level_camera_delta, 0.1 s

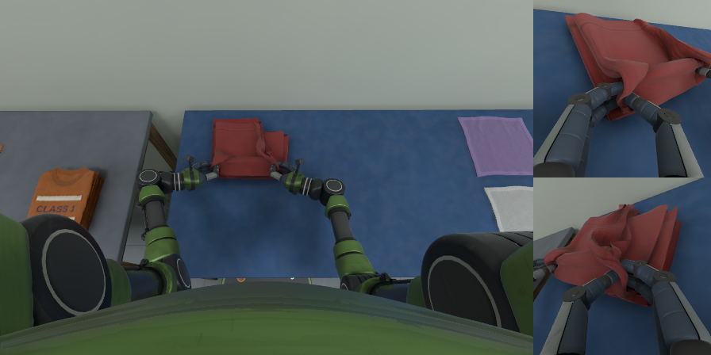R 35 849 421, -52 46 72, 84 40 36, 0, tips 0 -9 144, 12 6 147, -12 6 145. L -195 849 419, 50 56 66, 86 -23 -46, 0, tips 0 8 143, 12 -5 146, -12 -7 147. Base. Head 0 66. Camera 1693, 0 91 40, 100 0 0

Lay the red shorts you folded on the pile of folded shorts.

R501500495510500497500t500525485i500477487m500480489 L500501496510499502500t500475485i500520489m500524487 B500500500 E499500
